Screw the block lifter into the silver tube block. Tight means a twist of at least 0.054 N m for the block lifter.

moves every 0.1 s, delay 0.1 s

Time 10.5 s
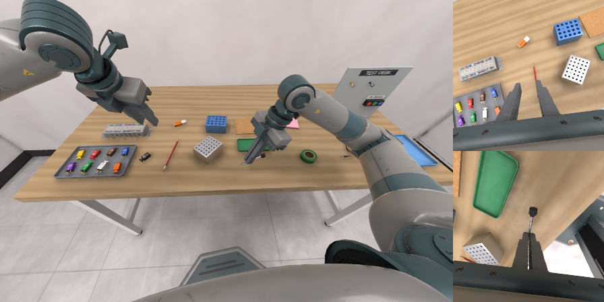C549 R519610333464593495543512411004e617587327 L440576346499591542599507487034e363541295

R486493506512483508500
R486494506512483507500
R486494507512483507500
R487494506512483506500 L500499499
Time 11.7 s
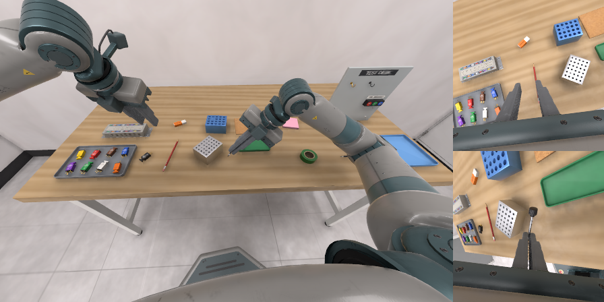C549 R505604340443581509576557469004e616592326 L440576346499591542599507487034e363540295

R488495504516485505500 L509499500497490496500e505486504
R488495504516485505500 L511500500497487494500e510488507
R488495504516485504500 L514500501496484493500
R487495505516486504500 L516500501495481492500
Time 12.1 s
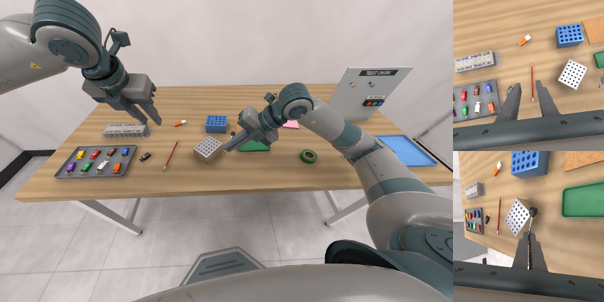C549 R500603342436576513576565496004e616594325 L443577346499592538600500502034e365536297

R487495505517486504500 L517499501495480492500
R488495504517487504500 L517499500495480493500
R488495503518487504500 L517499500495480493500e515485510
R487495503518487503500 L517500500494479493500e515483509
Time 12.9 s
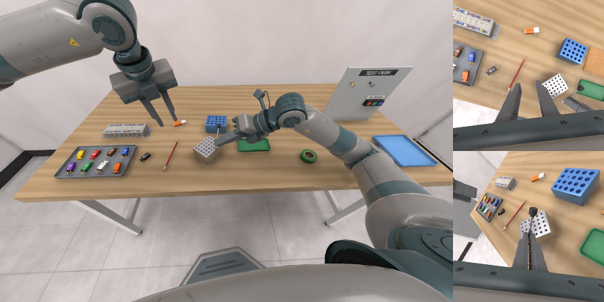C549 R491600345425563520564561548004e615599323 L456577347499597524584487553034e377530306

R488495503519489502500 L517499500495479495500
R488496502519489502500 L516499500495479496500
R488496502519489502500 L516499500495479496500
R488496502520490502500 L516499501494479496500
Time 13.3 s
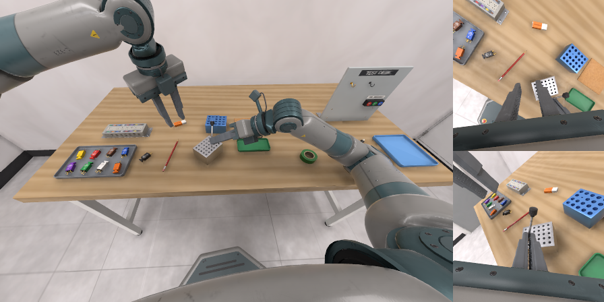C549 R487599347421557523555550567004e615600322 L461577348499598518569487571034e382529309

R488496503520491502500 L517499501494478496500
R487496502520491502500 L517499501494478497500
R488496502520491502500 L517500500495478498500e518494509
R488496501520491502500 L517500500495479498500e517484505
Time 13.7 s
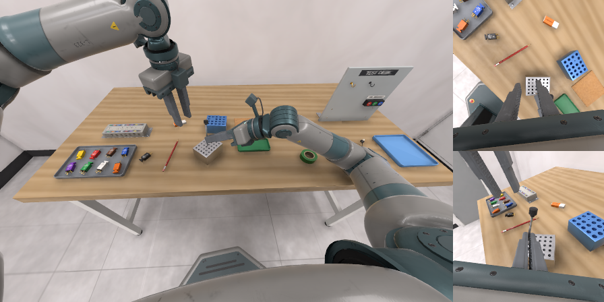C549 R482598348416547527544530585004e614603321 L468577349499600510543492590034e390527314

R489497501520492501500 L517499500495479498500e517483504
R489498501520493501500 L516498501495479498500e517488505
R490501501518494501500 L514499500495481499500
R491506501515495501500 L512499500496484499500
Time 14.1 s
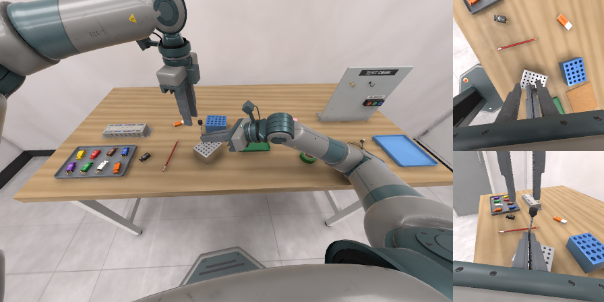C549 R478597349413539529535508593004e614605320 L474577349500600503518497598034e396522316

R494511500510497500500 L509499500497488499500
R497516499505498500500 L506499500498492499500
R500515497 L505500499499496500500
R503498498500500500500 L503498498501502501500
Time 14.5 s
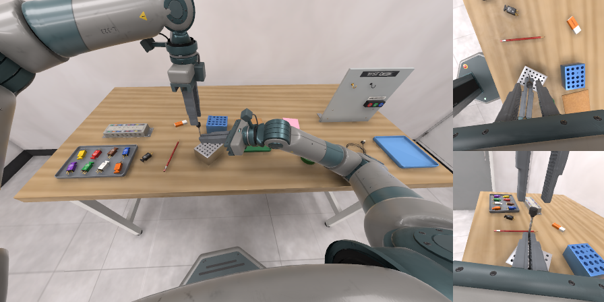C549 R478599350412537531533500594004e616606318 L477577349501600500507500600034e400522317

hold
hold
hold
L501499500
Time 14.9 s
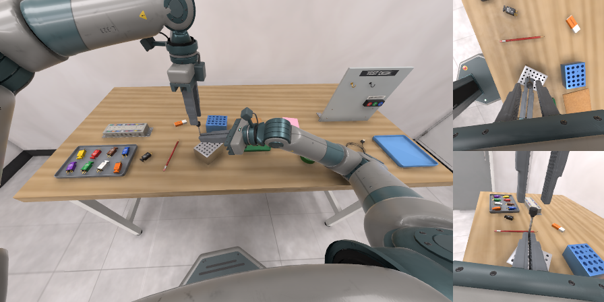C549 R478598350412537531533499594004e615606319 L476577349500600501509499600034e400521317

R502499500500500500500e501497502
Re503493503
Re505489504 L502499500
Re505488504
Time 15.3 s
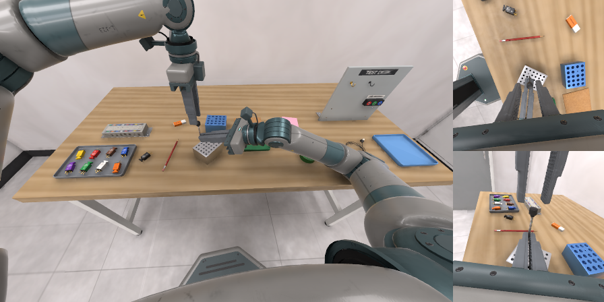C549 R477598350412537531533499594004e615604320 L476577349500600501509499600034e398521316

hold
hold
hold
R501500499
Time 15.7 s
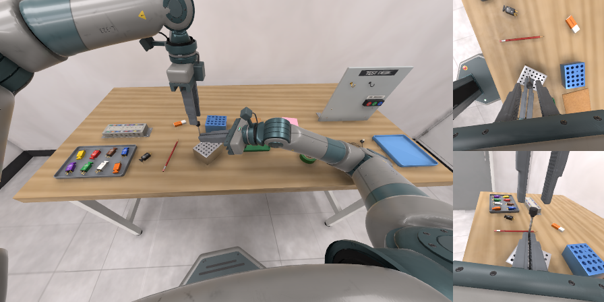C549 R477598350412537531533499594004e615602320 L476577349500600501509499600034e399521317

R500499499e501496502
Re505487505
Re507476509
R499499499e509470510
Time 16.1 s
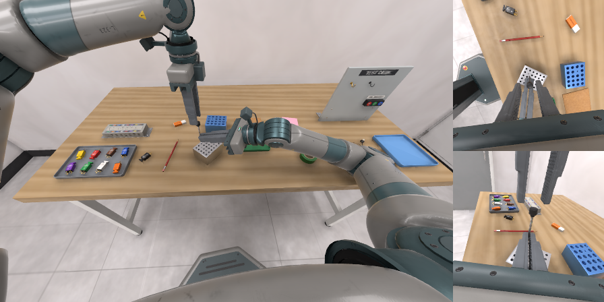C549 R477598350412537531533499594004e616601321 L476577349500600501509499600034e398521317

Re509470510
Re507469510
Re506469510
hold
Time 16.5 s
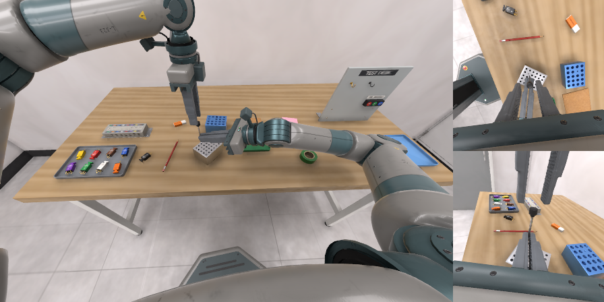C549 R477598350412537531533499594004e620588325 L476577349500600501509499600034e398521317

Re502486504
hold
hold
hold
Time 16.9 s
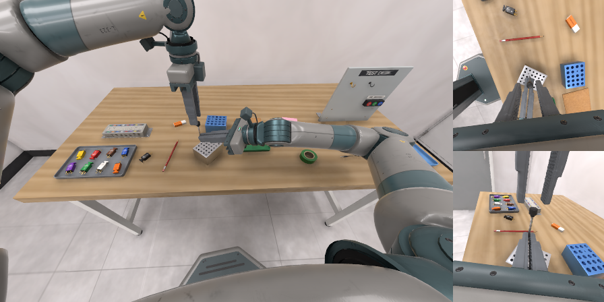C549 R477598350412537531533499594004e620584326 L476577349500600501509499600034e398521317

R498505498
R498510497
R498513497
R498511497500500501500
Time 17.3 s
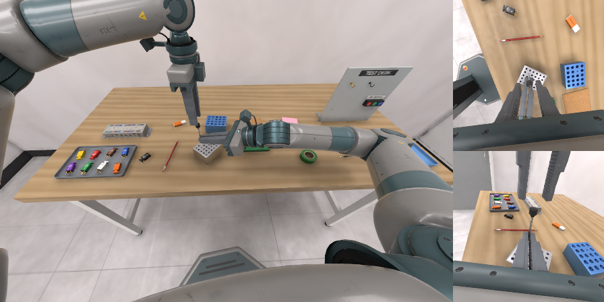C549 R477601349412537531533499594004e620586325 L476577349500600501509499600034e398521317

hold
hold
R499500499
hold
hold
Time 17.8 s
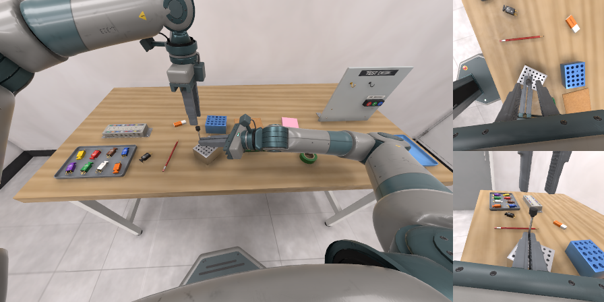C549 R477603349412536531533500594004e620588325 L476577349500600501509499600034e398521317

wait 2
R500500499
R500502499499500499500 L499500499
R500503499 L500506499500497500500
L500514499500494499500
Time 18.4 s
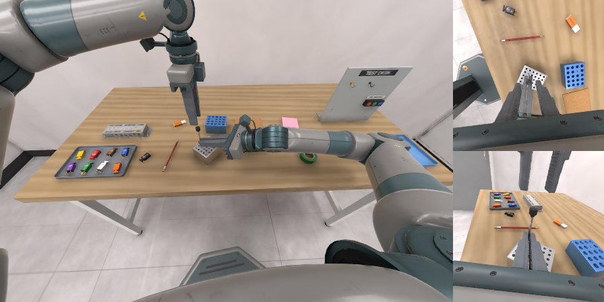C549 R477603349412537530533500594004e620588325 L476578349500600501508499600034e398522317

R499502499 L500523499499491499500
R499502499 L500527499499490499500
R499502499 L500525499500491500500
R500501499 L501519499500493500500
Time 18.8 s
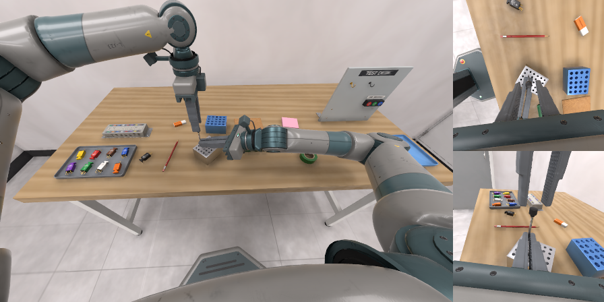C549 R477604349412537530533500594004e620589324 L476587349500600500497500600034e398527318

L501510498500495500500
R500501499
hold
hold
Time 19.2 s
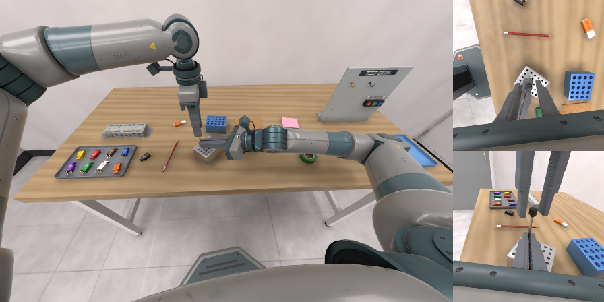C549 R477604349412537530533500594004e620589325 L477589349500600500492500600034e398528318

L499499500500500500474
hold
hold
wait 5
R500501499500500500540 L499499499501523500500
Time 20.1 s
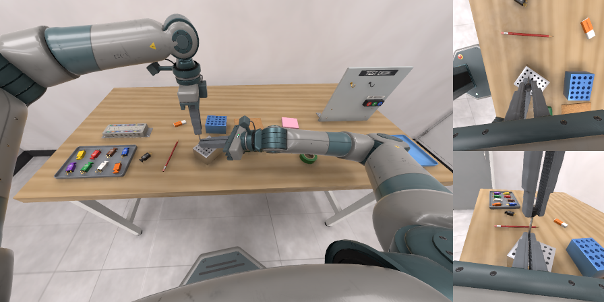C549 R477604349412537530533500594004e620589324 L476589349500600499492501600015e398528318

R500501499500500500540 L499499499501547500500
R500499499500500500540 L499499499500563500500
R499498499500500500540 L499499499500566500500
R499498498500500500540 L499499499500566499500
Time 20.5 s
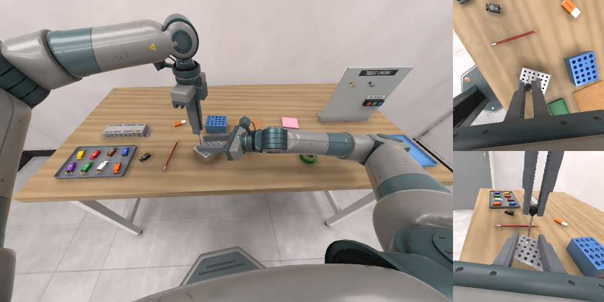C549 R477605349412537530533501594061e620589324 L476589349500600500546501589015e398531319

R499499498500500499540 L500499499500567499500
R500500499500502498536 L500500499500567499500
R501500500498504496500 L500500499501567499500
R502500500497507494500 L499500499501567499500
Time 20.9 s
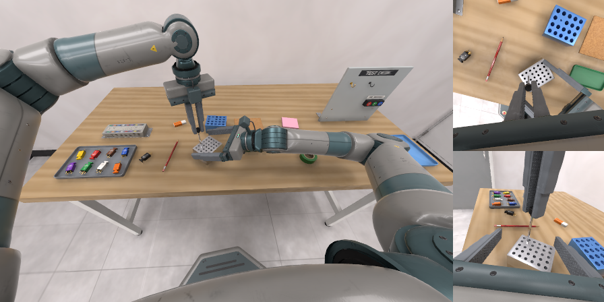C549 R477605349413538531533500594121e620589324 L476589349500600499594500535015e398534320

R503500501495509491500 L499500499500567499500
R504501502494512489500 L499500499500567500500
R505501502493513487500 L499500499500567500500
R505502502493514487500 L499500499500567499500
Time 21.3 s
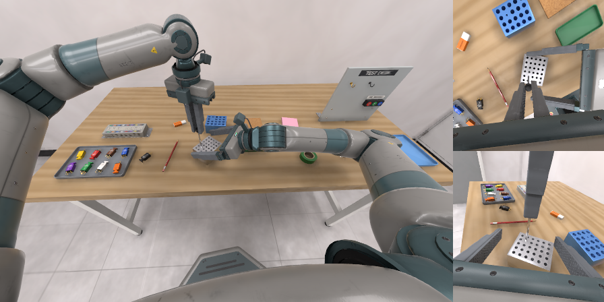C549 R478605350420548537543502590121e615588328 L476590349500600500589500454015e398538320

R506501501493514487500 L499500499500567499500
R506503501494513488500 L500500499500567499500
R506507500495511490500 L500500499500567500500
R505516500497507493500 L499500499500566500500
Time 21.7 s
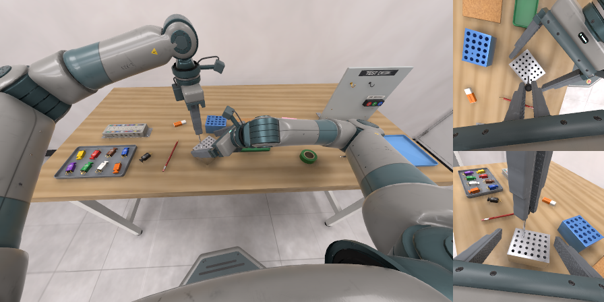C549 R481607351438563545560501580121e602583337 L476590349500600500515500401015e399542321

R504523500 L499500499500566500500
R503525500 L499500499500567500500
R502520500 L500500499500567500500
R501512499 L500500499500566499500e497493498
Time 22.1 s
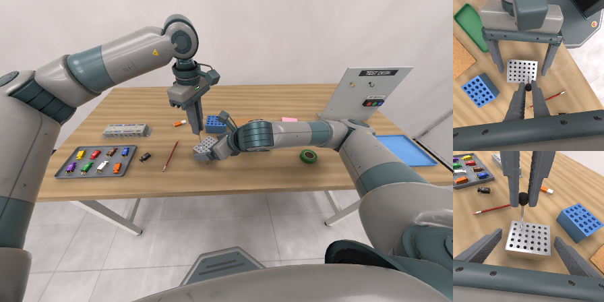C549 R482614351443567547563500578121e602587336 L476590349500600500437500422015e399545322

L500500499500565499500
L499500499500565499500e499494499
L499500499501566500500
L499500499501566500500
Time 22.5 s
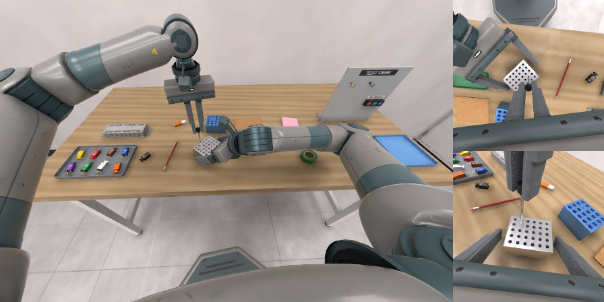C549 R482616351442567547563500577121e602588335 L476589349500600499400500493015e399542321

L499500499501567500500
L500500499500567500500
L500500499500564500500
L500500499500546500500
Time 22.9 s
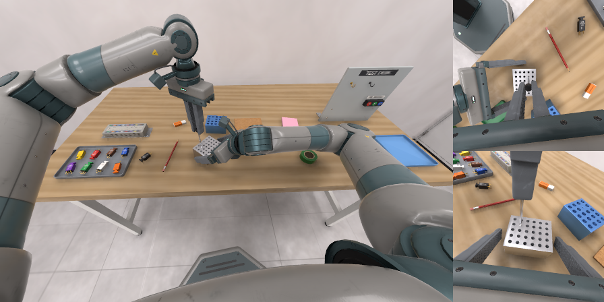C549 R482616351442567547563500578121e602588335 L476590349500600500427500569015e400545322

hold
hold
hold
hold
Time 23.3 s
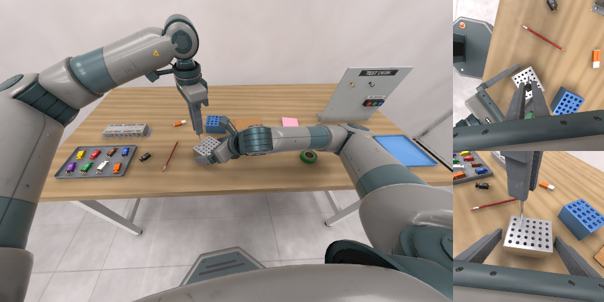C549 R482616351442567547563500578121e602588335 L476590349500600500451500587015e400545322

R500499499500500500467 L500500499500478500511e494475495
L500500499500454500500e492462492
L499499499500438500500
L499498499500434499500
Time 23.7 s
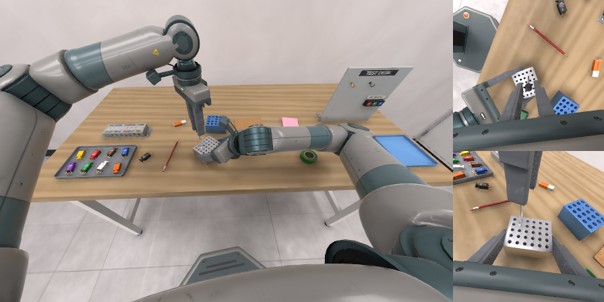C549 R482616351442567547563500578095e602588335 L476590349499600500425500566026e398535320

L499498499500434500500e498488497
L500499499500433500500
R500499499500500500504 L500499499500433500500
L500499499500433500500
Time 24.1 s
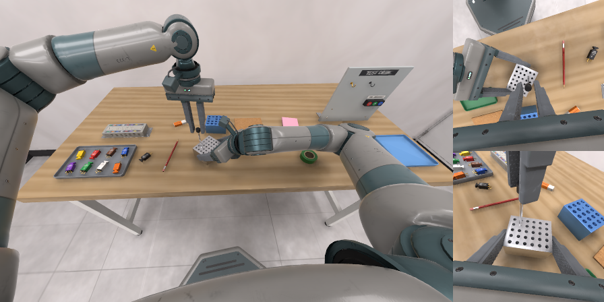C549 R482616351442567547563500578095e602588335 L476590349500600499400500500026e398532319

L499499499500434500500
L500499499500434500500e500488497
L500499499500434500500
L500498499500434500500
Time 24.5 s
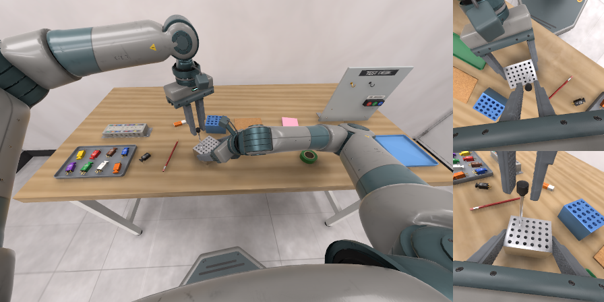C549 R482616351442567547563500578095e602588335 L476590349500600500441500419026e398527318

L500499499500433500500
L500499499500433500500e502486497
L500499499500433500500
L499499499500434500500
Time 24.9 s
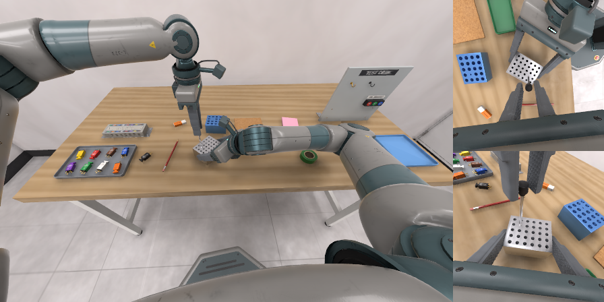C549 R482616351442567547563500578095e602588335 L476590349500600499520499402026e398522316

L500499498500434500500
L500499499500434500500
L500499499500434500500e504484496
L500499499500434500500
